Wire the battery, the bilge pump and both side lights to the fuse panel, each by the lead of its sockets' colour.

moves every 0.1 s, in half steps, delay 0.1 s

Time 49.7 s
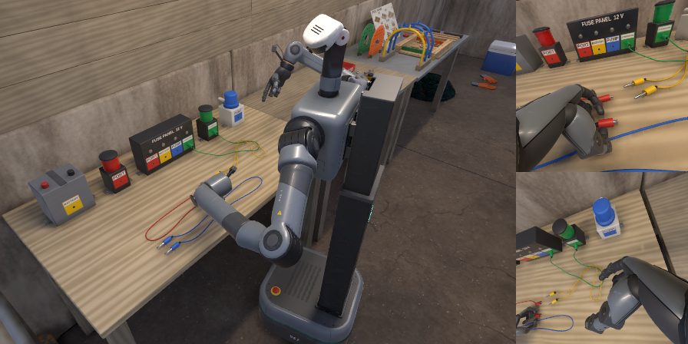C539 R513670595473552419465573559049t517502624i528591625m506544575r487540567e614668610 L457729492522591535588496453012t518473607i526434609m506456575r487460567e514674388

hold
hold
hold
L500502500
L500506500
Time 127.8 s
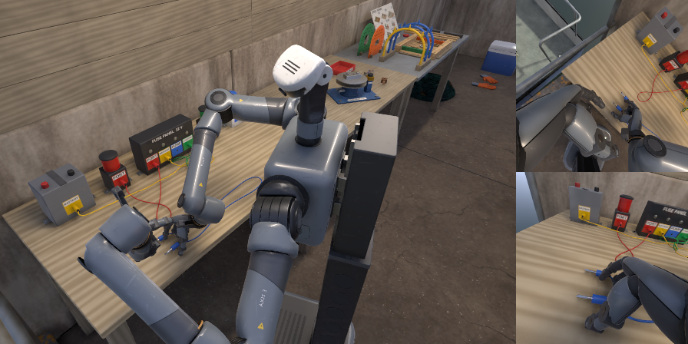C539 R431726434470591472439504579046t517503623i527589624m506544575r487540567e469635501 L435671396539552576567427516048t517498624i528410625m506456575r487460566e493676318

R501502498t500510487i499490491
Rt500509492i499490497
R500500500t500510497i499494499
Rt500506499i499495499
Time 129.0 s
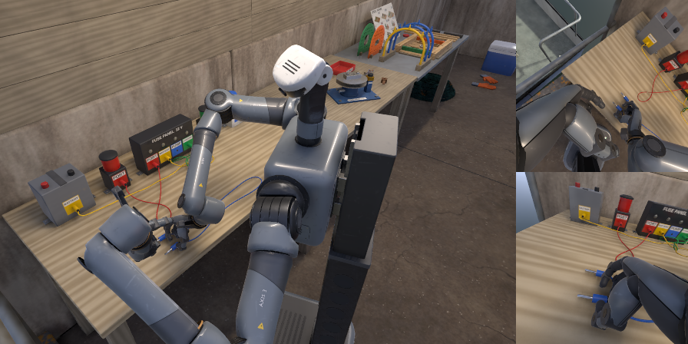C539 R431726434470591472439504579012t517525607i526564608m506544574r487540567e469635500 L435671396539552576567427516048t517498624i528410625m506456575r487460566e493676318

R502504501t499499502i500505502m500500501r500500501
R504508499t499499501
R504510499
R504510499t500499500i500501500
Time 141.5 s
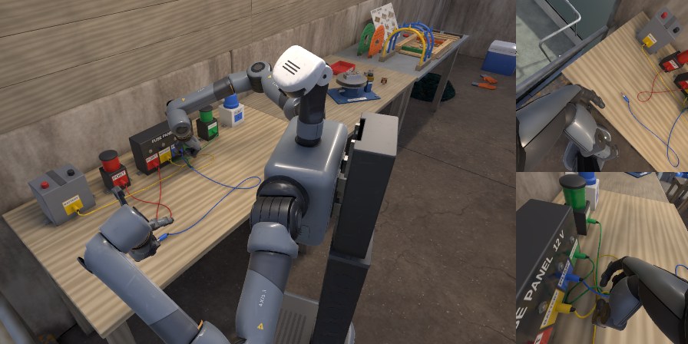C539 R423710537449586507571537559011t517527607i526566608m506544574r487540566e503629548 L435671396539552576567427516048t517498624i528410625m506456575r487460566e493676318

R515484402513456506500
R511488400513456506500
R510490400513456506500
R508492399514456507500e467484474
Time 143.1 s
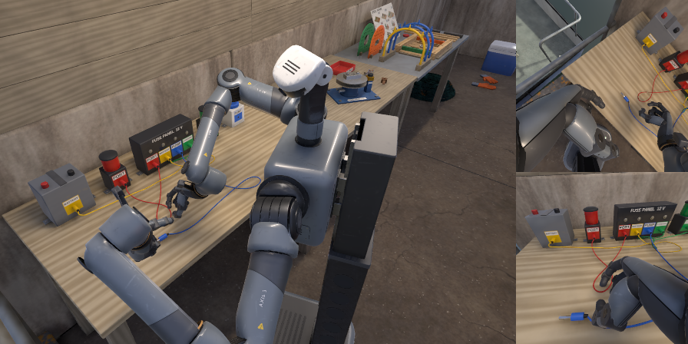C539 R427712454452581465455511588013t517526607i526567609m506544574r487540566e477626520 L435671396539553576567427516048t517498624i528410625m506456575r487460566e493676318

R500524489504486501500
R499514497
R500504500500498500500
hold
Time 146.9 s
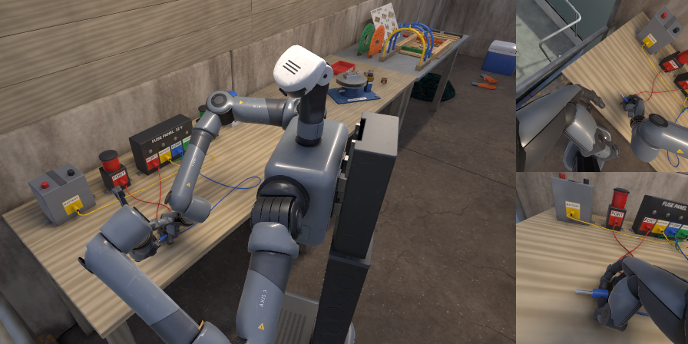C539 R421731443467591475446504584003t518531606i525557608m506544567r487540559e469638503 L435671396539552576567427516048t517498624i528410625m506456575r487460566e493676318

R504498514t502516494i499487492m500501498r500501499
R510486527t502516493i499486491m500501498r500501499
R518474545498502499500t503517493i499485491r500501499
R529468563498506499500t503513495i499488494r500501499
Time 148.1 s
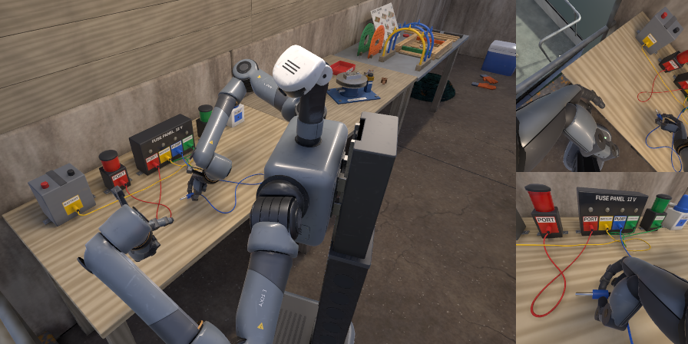C539 R440719487459588476477516596002t516532607i525556609m506545563r486543556e492623539 L435671396539552576567427516048t517498624i528410625m506456575r487460566e493676318

R552492613489530500500t505516492i499486491e607480556
R552494613490528499500t504511495i499490494m500500499e613480546
R552494613490528499500t504508497i500493496
R552494613490530499500
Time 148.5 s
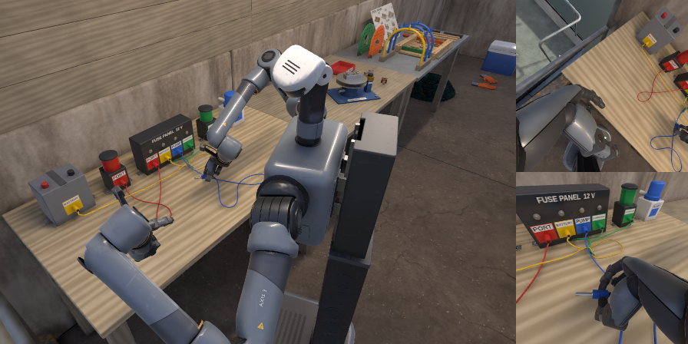C539 R451718511454586478498524597002t516532607i525556609m506545563r486543556e516619552 L435671396539552576567427516048t517498624i528410625m506456575r487460566e493676318

R552496613490530499500
R553498616490530499500
R551498615489530500500
R551498615489530500500
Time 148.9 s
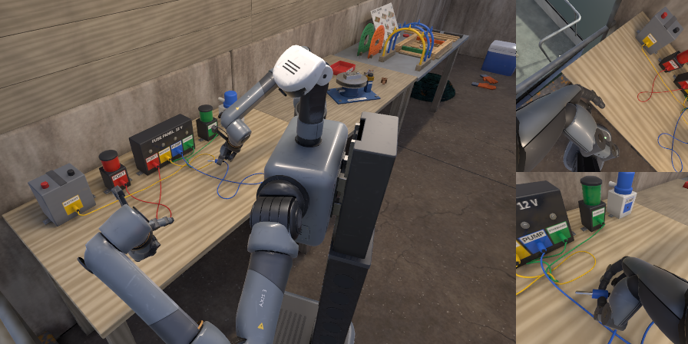C539 R461717536451585481519531593003t517532608i525557609m506545563r486543556e542619557 L435671396539552576567427516048t517498624i528410625m506456575r487460566e493676318

R552500613490530499500
R549500615490530499500
R549502615489530500500
R547502614489528500500
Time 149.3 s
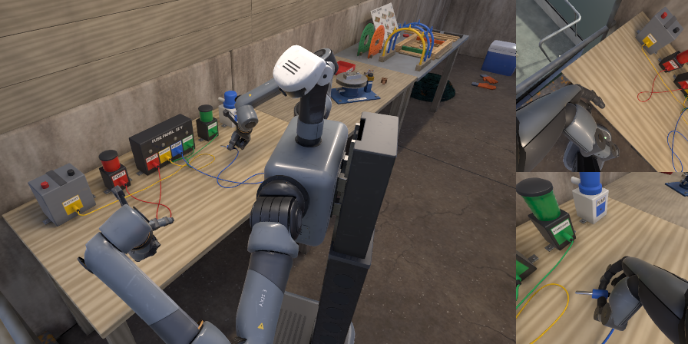C539 R472717561447584486539539583003t517532608i525557609m506545563r486543556e561620554 L435670396539552576567427516048t517498624i528410625m506456575r487460566e493676318

R547504614489528500500
R547504616489530500500
R547506616490530499500t503511495i499491495m500500501
R545506615490530499500t503512494i499489494
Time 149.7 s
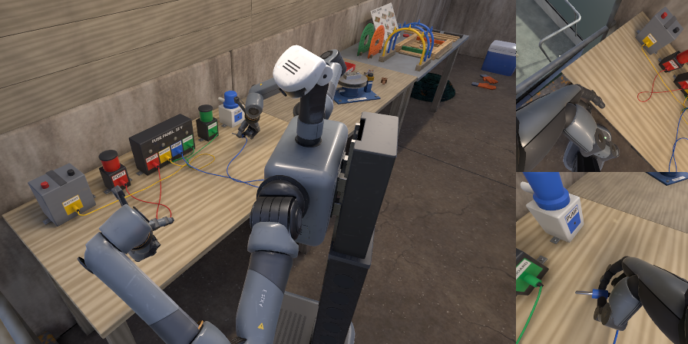C539 R482717586444583491556545569003t517532608i525557609m506545563r486543556e566620552 L435671396539552576567427516048t517498624i528410625m506456575r487460566e493676318

R539508607492528499500t503514493i499488493
R533510600491524501500t504516493i499486492
R524510584494520500500t505517492i499485491
R516510569496518501500t505518491i499484490
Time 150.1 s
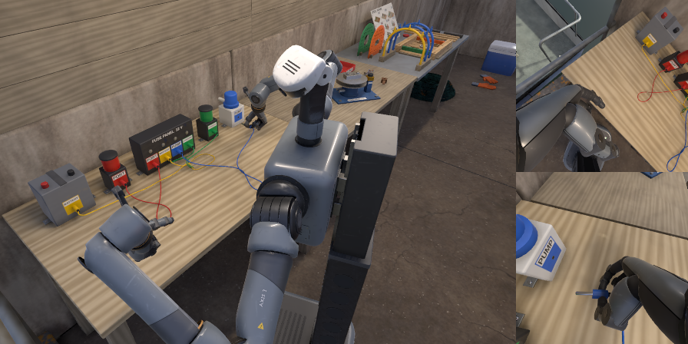C539 R490719609444582496569550553002t516532607i525556609m506545563r486543556e561621554 L435671396539552576567427516048t517498624i528410625m506456575r487460566e493676318

R506512549496514501500
R500510532498510499500
R497506516
Rt505516492i499486491
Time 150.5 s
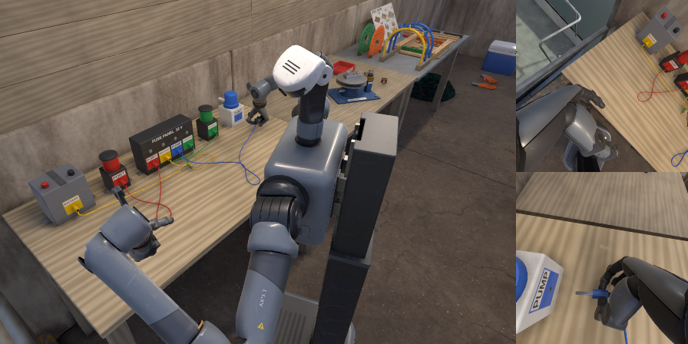C539 R492722621444582498574551544002t516532607i525556609m506545563r486543556e554624557 L435671396539552576567427516048t517498624i528410625m506456575r487460566e493676318

Rt504511494i499490494m500500499
Rt504508496i500493496
hold
hold
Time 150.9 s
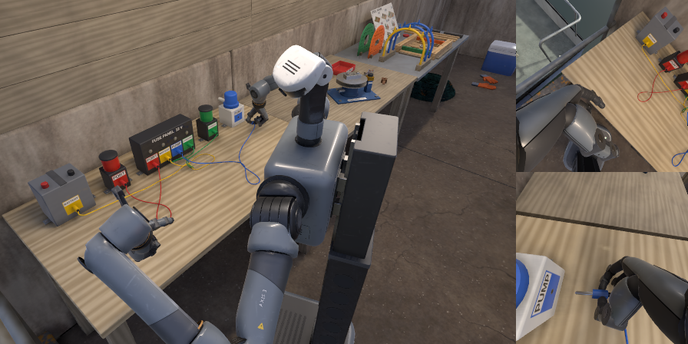C539 R492722621444583499574551543002t517532607i525557609m506545563r486543556e554624557 L435671396539552576567427516048t517498624i528410625m506456575r487460566e493676318

hold
hold
R485500507498502499500
R471498517496504499500
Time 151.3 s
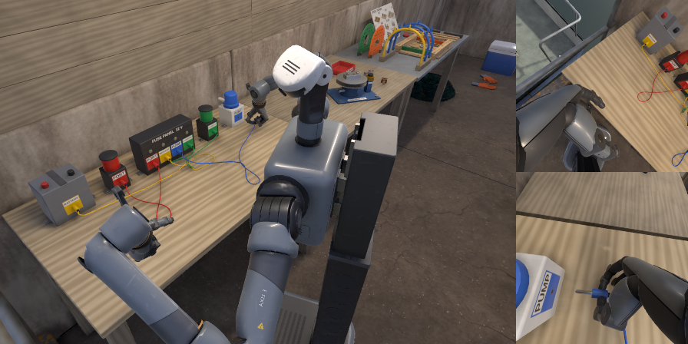C539 R492722621444583499574551543003t518532607i525557609m506545563r486543556e554624557 L435671396539552576567427516048t517498624i528410625m506456575r487460566e493676318

R467500520496504499500e457510508
R474500521e461510508
R480498516500502500500m500500501e473508503
R487500512e480506502
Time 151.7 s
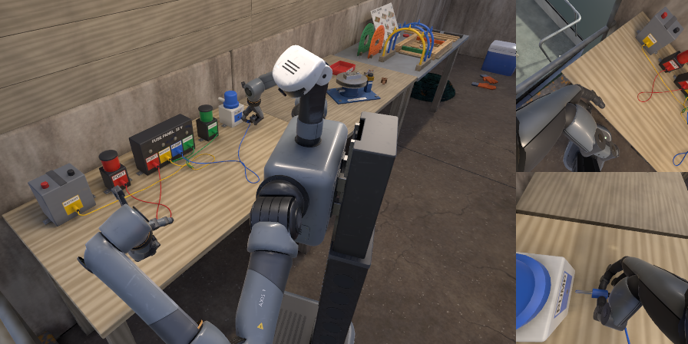C539 R485722625444583499576552540003t518532607i525557609m506545563r486543556e546626558 L434671396539553576567427516048t517498624i528410625m506456575r487460566e493676318

R488498511
R488500511
R492500506
hold
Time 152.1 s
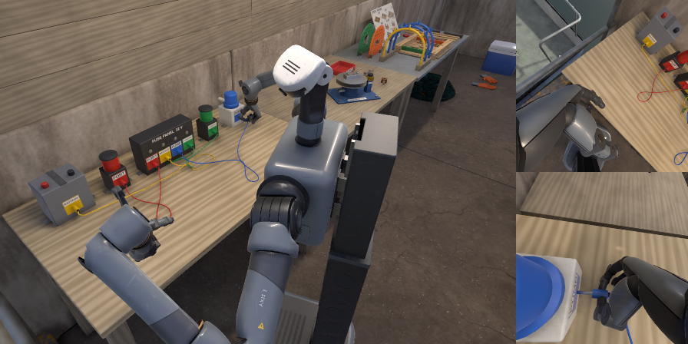C539 R483722628444583499576552540003t518532607i525557609m506545563r486543556e542628559 L435671396539552576567427516048t517498624i528410625m506456575r487460566e493676318

hold
hold
R500500500
R499500502t502510496i499491496
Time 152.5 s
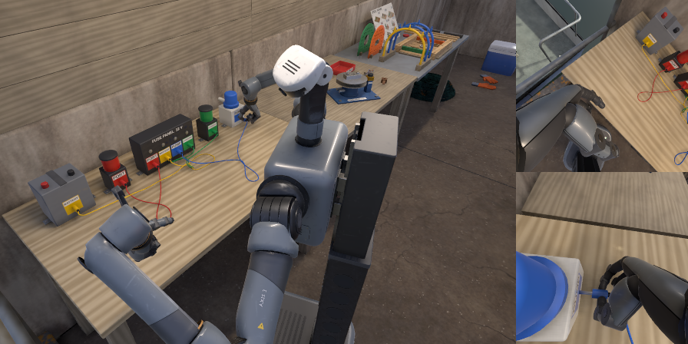C539 R482722628444583499576551540003t518532607i525557609m506545563r486543556e542628559 L435671396539552576567427516048t517498624i528410625m506456575r487460566e493676318

R497500503t503511495i499490495
R494500506
R491500507i499490494
R488500509
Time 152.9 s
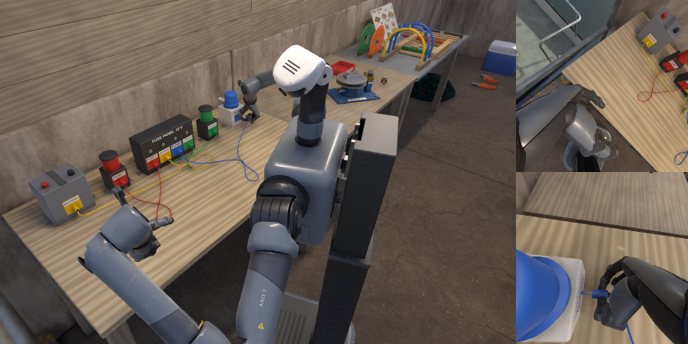C539 R482722629444583499576551540003t517532607i525557609m506545563r486543556e541629559 L435671396539552576567427516048t517498624i528410625m506456575r487460566e493676318

R486500510t504513494i499489493
R485500512t504515493i499487492
R486500510t505517492i499485491
R483498511500502500500t506519490i499483489
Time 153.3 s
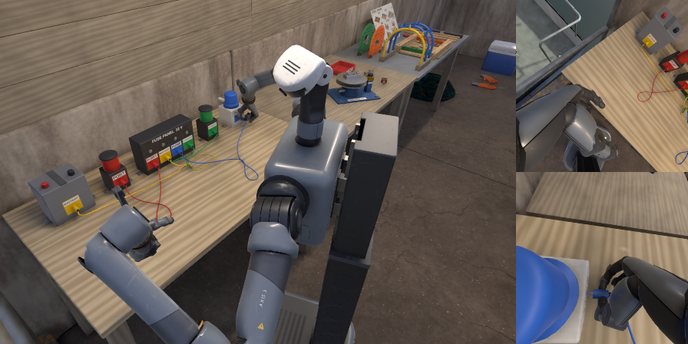C539 R480722631445583499576551540002t516532607i525557608m506545563r486543556e538630559 L435671396539552576567427516048t517498624i528410625m506456575r487460566e493676318

R481498512498504499500t507521489i499481488
R476498515498504499500t507523487i498480486
R476498515498504499500
R476498513500504500500 L497500501
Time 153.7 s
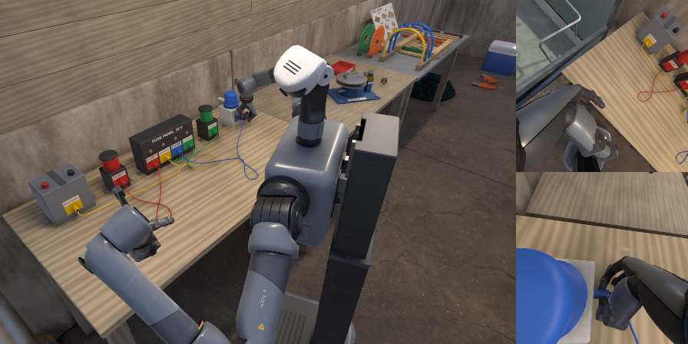C539 R478722632445584499578551537001t515533607i525557609m506545563r486543556e535633559 L435670396539552576567427516048t517498624i528410625m506456575r487460566e493676318

R478498514
R476498515
R478498516t508520489
L496502505
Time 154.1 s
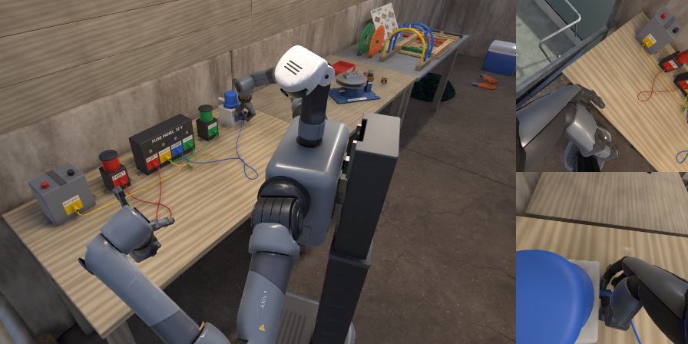C539 R477722633446584500579550536000t512535605i525557609m506545563r486543556e531635559 L435670395539552576567427516048t517498624i528410625m506456575r487460566e493676318

hold
R482498511
R484498509
R493500502
R504500495t508514494i499484490
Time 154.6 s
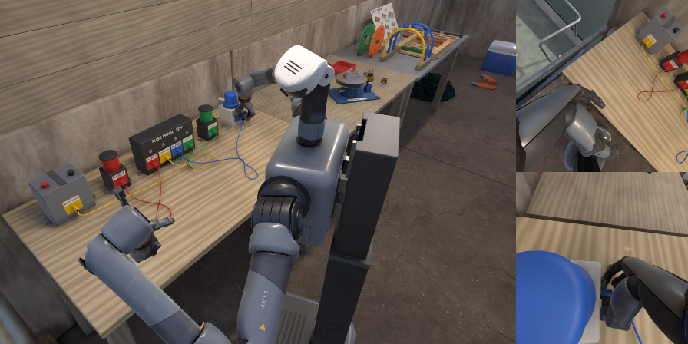C539 R476722633446584500579550536000t510536605i525557609m506545563r486543556e531635559 L435670395539552576567427516048t517498624i528410625m506456575r487460566e493676318

R506500496t502505498i499494497
Rt499500500i500501500 L497500501
R499500496t499499500
R501502496498500499500t500498499i500501499 L499500502
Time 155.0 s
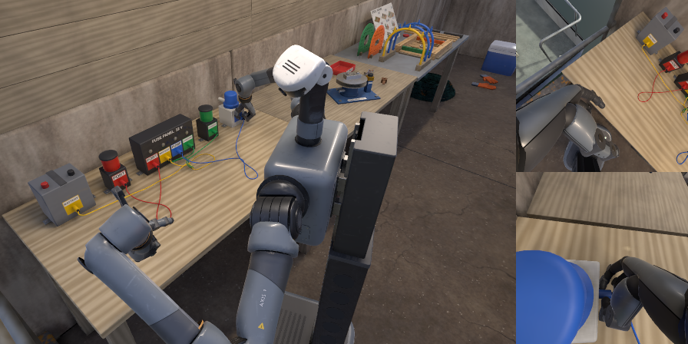C539 R477722633445584500578551536001t510534606i525559609m506545563r486543556e533633559 L435670396539552576567427516048t517498624i528410625m506456575r487460566e493676318

R503502499t500498499i500501499
Rt501494501i501506499m500500502r500499502
Rt504490503i501510500m500499505r500499505
Rt506492502i501508500m500498507r500499505
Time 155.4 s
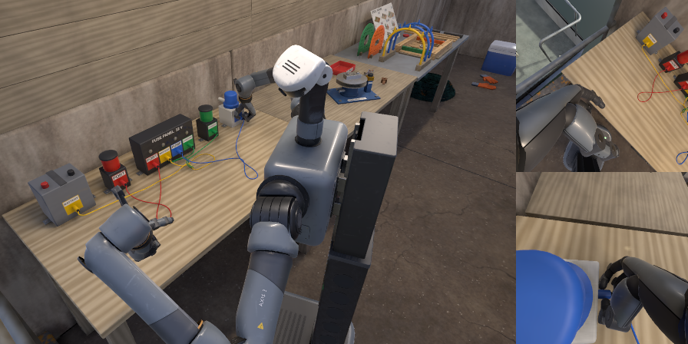C539 R477722633445584500578551536007t511530606i525563608m506545565r486542557e533633559 L435671396539552576567427516048t517498624i528410625m506456575r487460566e493676318

Rt505497501i500503501m500499507r500499505
R501498498m500500506r500499505
R508490496t502501500i500499500r500499504 L501500498
R515478493r500499503
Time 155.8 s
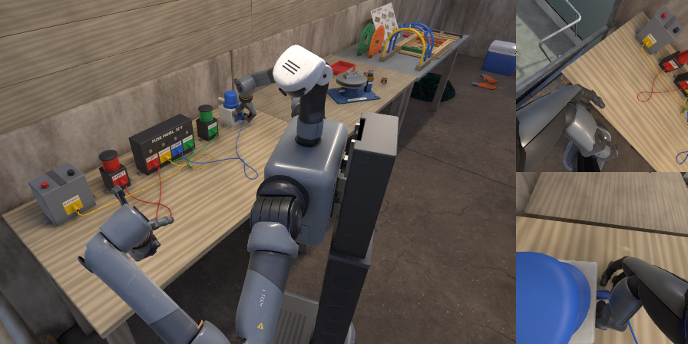C539 R478722633445584500578551536014t516525607i526568609m506544573r487541564e534633559 L435671396539553576567427516048t517498624i528410625m506456575r487460566e493676318

R531462485m500500501
R546448476t500497500i500503500m500500501r500500501
R560432462505500504500t500491501i501509500r500500501
R569424448507500509500t500486505i501514505
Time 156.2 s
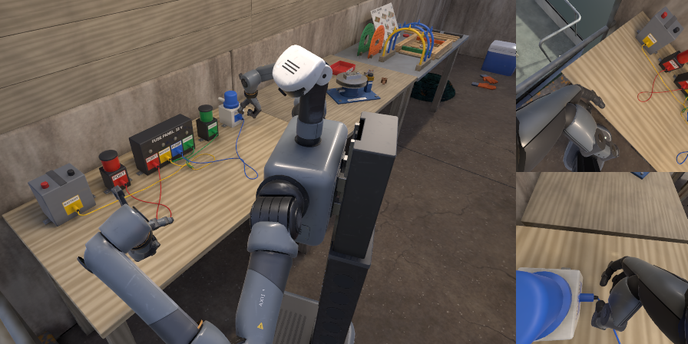C539 R485713629445584501578551536016t517523607i526569609m506544575r487540566e543626558 L434671396539552576567427516048t517498624i528410625m506456575r487460566e493676318

R574420435510500514500t500484512i501516513
R574422428511500517500t500484514i501517515
R567428430511500517500t500483510i501513509e633508428
R558436436510500514500t500484504i501515503e610516426
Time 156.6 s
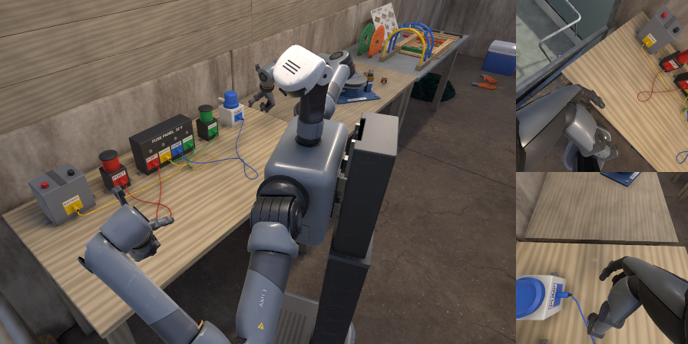C539 R500695616437577508573555541047t517504621i528591624m506544575r487540567e573620549 L435671396539552576567427516048t517498624i528410625m506456575r487460566e493676318

R548448447509498512500t500487500i501513500
R539460461506498508500t500492499i501508499
R522476480t500496499
R506492494500500500500
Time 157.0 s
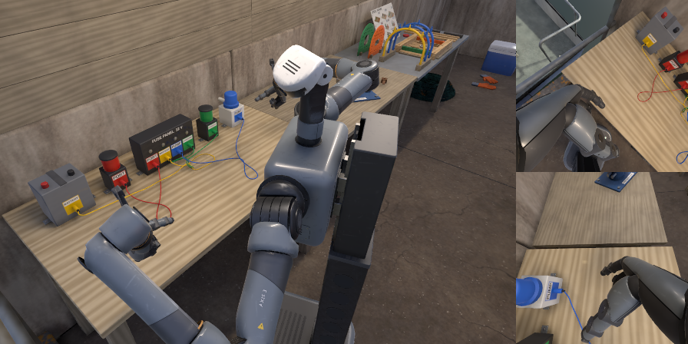C539 R510685606431571513568558545070t517488622i529605624m506544575r487540567e593623534 L435671396539552576567427516048t517498624i528410625m506456575r487460566e493676318

hold
R499502502
hold
hold
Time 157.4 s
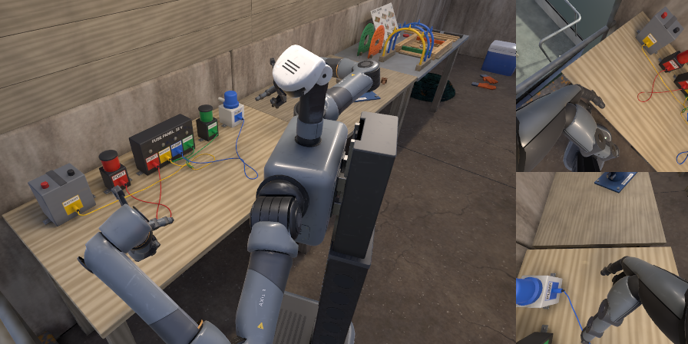C539 R510685605431571513568558545071t517487622i529605624m506544575r487540567e594623533 L435671396539553576567427516048t517498624i528410625m506456575r487460566e493676318

hold
R502500501
hold
hold
